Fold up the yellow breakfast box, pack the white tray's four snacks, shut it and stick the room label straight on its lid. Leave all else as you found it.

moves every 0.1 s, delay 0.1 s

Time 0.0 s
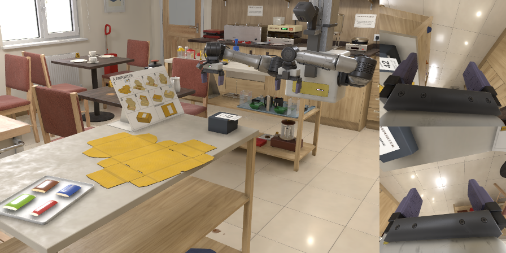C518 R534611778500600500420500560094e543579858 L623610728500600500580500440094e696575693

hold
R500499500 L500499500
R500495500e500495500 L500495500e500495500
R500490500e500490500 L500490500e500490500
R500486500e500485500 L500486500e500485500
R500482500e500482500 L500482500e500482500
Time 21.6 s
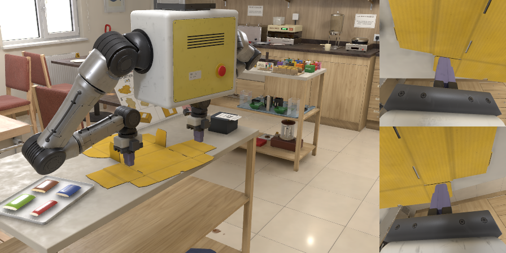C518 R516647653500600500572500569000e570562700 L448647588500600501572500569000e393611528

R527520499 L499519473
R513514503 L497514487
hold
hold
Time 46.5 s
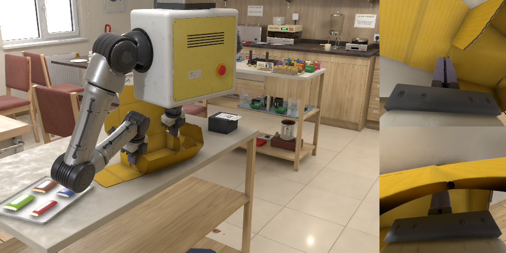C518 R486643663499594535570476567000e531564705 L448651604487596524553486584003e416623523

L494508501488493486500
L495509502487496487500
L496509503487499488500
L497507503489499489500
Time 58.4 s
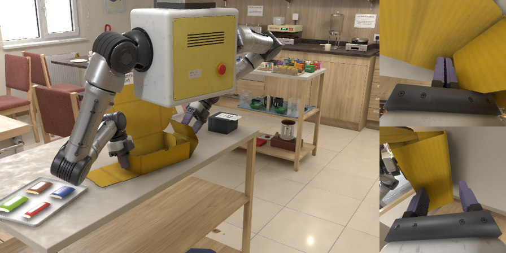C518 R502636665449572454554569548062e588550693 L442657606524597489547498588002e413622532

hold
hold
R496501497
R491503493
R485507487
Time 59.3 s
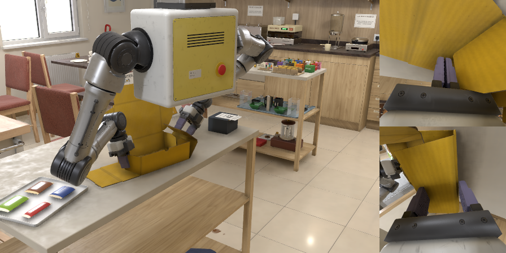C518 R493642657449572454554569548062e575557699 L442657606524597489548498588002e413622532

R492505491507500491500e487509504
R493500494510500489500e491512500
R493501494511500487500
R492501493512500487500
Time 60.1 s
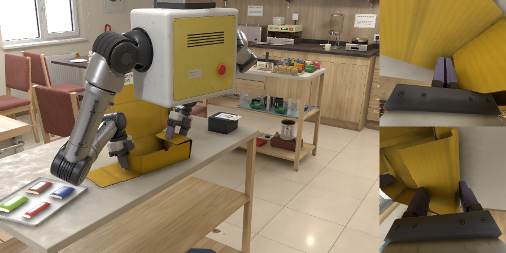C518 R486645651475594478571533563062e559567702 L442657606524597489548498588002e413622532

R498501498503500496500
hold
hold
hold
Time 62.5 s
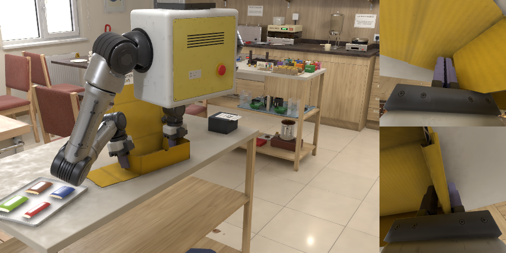C518 R489656653504600503575495566026e543576701 L442657606524597489548498588002e413622532

R503498503496500505500
R502499502497499504500
hold
R499500500501500499500
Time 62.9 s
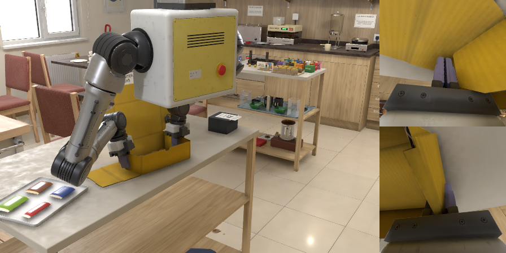C518 R490656654497600497575504566011e549574701 L443656606524596489547498588003e413622532

R498499499503499497500
hold
R499500499500499500500
hold
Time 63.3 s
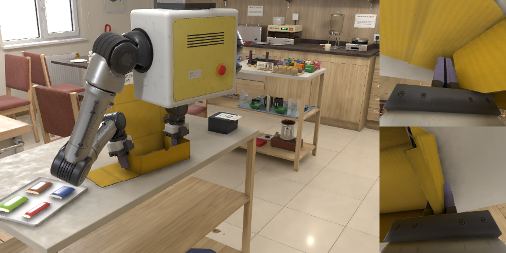C518 R490655654501600500575499566008e546575701 L442657606524596490547498588003e413622532

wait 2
R499504499500500500508
R500508499e496501500
R500511499
R500515499 L501501499498500498500
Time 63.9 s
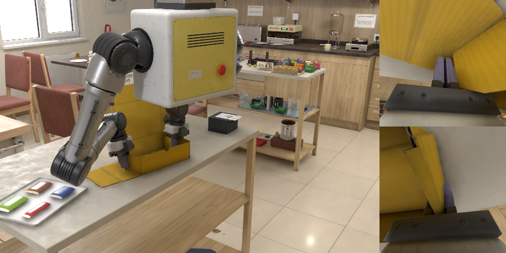C518 R490656654500600501575499566009e546575701 L442657606524597490547498588003e413622532

R500517499499499499508
R500517499
R500516499
hold
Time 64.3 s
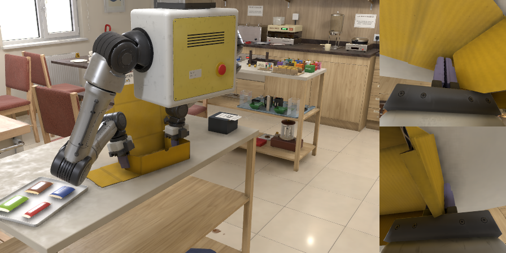C518 R490657654500600500575499566010e545575701 L442657606524597490547498588002e413622532

hold
R500516499
R500517499
hold
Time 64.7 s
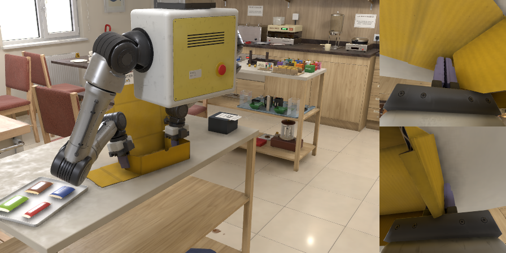C518 R490657654500600500575499566010e545575701 L442657606524597490547498588002e413622532

hold
hold
hold
hold
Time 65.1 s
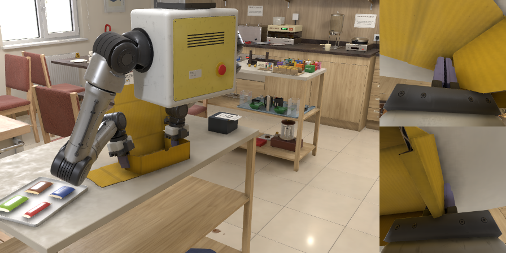C518 R490658654500600500575499566010e545575701 L442657606524597490547498588002e413622532

hold
hold
hold
hold
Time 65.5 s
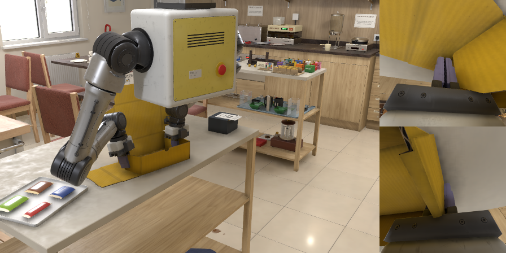C518 R490658654501600500575499566010e545575701 L442657606524597489547498588002e413622532

hold
R501513499 L500501499498500499513
R501509499500500500500
R501506499
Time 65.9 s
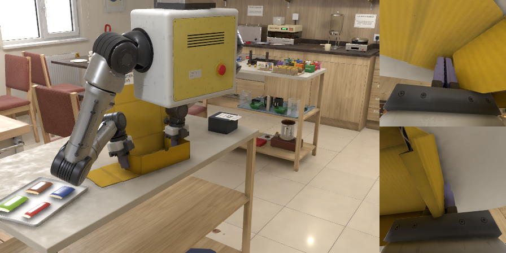C518 R490657654500600500575499566010e546575701 L442657606524597489547498588002e413622532

R501503499
R501503499
L501502498
L502503497
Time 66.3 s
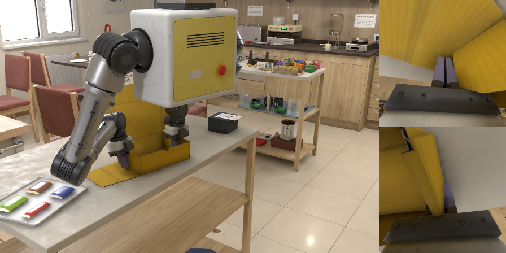C518 R490657654500600500575500566010e546575701 L442657606524597489547498588004e413622532

L503506497
L503507497
L503507497
hold
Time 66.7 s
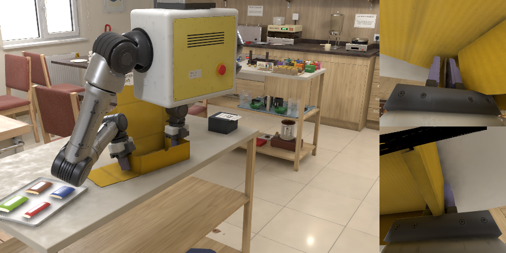C518 R490657654500600500575500566010e546575701 L444658605524596489548498588015e413622531

L501504498
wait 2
R501507499
R501510499
R501513499500500500500
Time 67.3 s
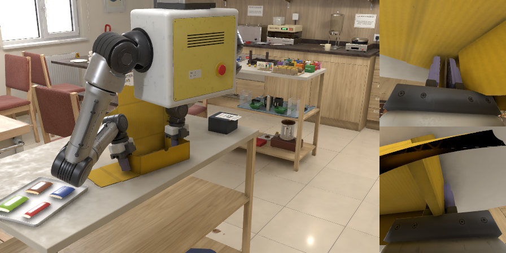C518 R490657654500600500575500566010e546575701 L444658605524596489548498588015e413622531

R501515499
R501515499
hold
R501515499
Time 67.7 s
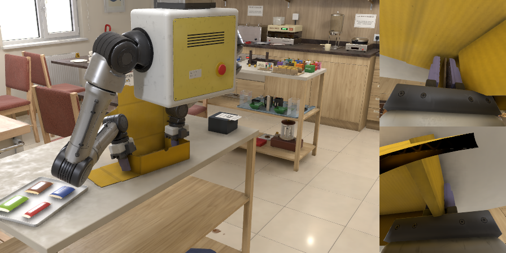C518 R490657654500600500575500566010e546576701 L444658605524596489547498588015e413622531

hold
hold
R501512499 L500502499498500499485
R501508499 L501502499
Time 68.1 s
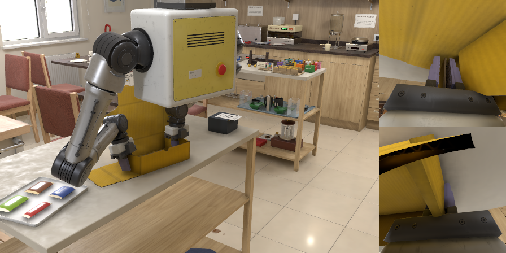C518 R490657654500600500575500566010e546576701 L444658605524596489547498588015e413622531

R501505499 L501502500
R501502499500500499514
R501501499
hold
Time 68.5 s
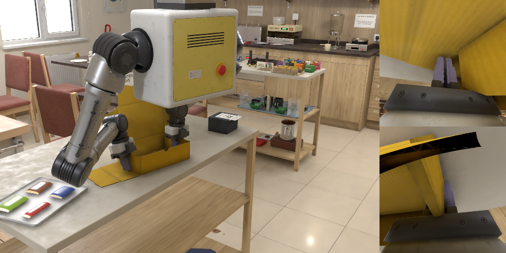C518 R490657654501600500575499566010e546576701 L444658605525596489548498588003e414623531

R501501499
hold
R501499500
R501498500
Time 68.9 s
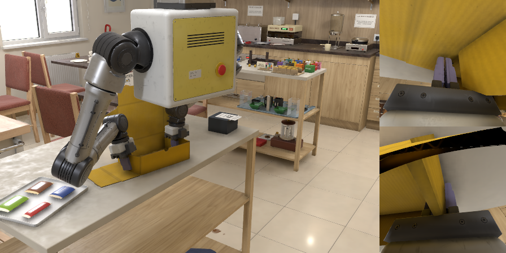C518 R490657654501600500575499566022e546575701 L444658605525596489548498588003e414622531

hold
R500499500
hold
R500500500
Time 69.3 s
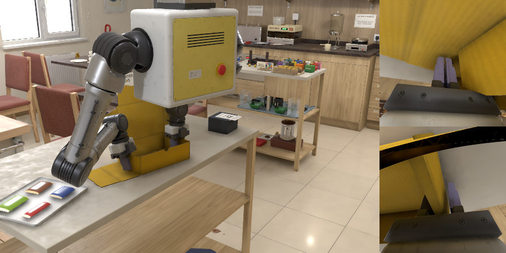C518 R490656653501600500575499566024e546575701 L444658605525596489548498588003e414622531

hold
hold
R499502500500500501497
R498503500499500501496 L500501499
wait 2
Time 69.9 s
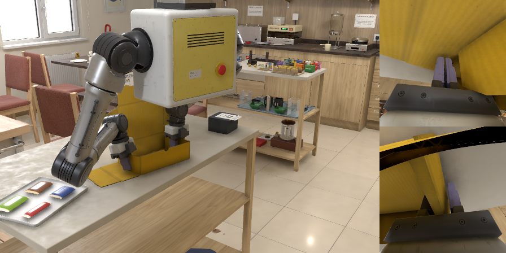C518 R490657653500600500575500566024e546575701 L444658605525596489548498588003e414622531

hold
R498502501500500500497 L499501501
R494502507e495497502 L494501506
R488501514500500500497e492494504 L488501513
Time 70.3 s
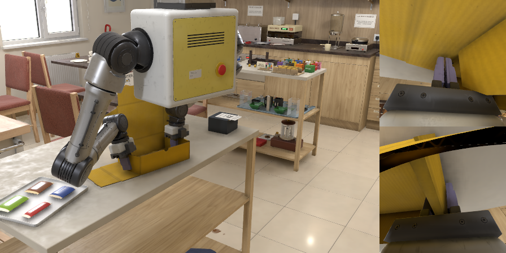C518 R489657654500600500575501566017e546575701 L443658606524596489548498588003e413622532

R481501522e489493504 L482501521
R477501527500500500497e488493504 L478501526
R475501529e487493504 L476501529
R474501529500500500497e486494503 L476501529
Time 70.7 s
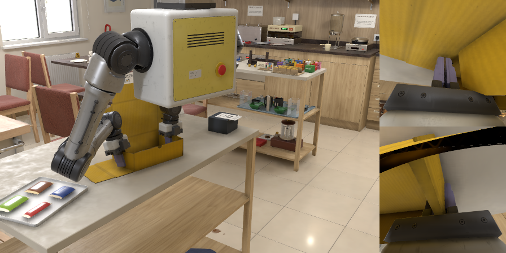C518 R481657663500600500575500566011e542573702 L436658615525596489548498588003e411621538

R474501528e485495502 L476501528
R475501527e485496502 L477501527
R480501522e488498501 L481502522
R486501515e491498501 L487502516
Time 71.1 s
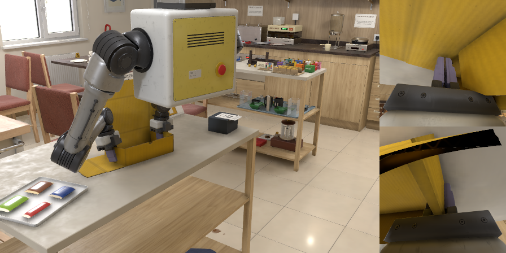C518 R470657676500600499575500566010e535570704 L425658627525596489548498588003e407618551

R493501507500501501496 L493502508
R497501502500500501508
hold
hold
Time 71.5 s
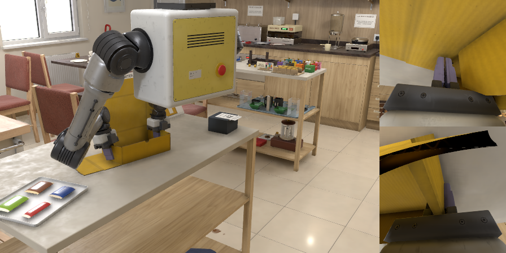C518 R468657678500600499576500566009e534569704 L423658630525596489548498588003e406617553

hold
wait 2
L500500500500500500500
hold
hold
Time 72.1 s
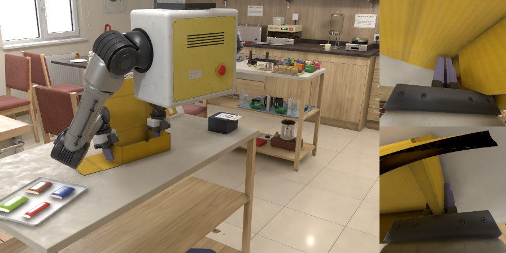C518 R468657678500600499575500566010e534569704 L423658630524597490548497588003e406617553

hold
L500500500500500500500
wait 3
R500501500501500500490 L500500500500500500513
hold
hold
R500501499500500501500
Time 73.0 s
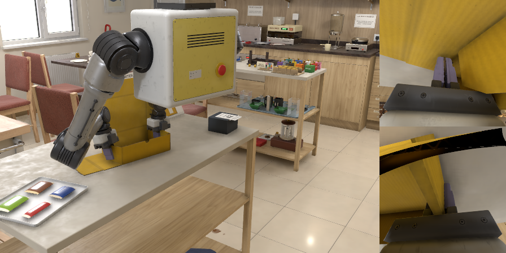C518 R468657678500600500576500566010e534569704 L423658630524597490548497587008e406617553

hold
hold
L500500499499499500500
L499499499500498503500
L498498499502497507500
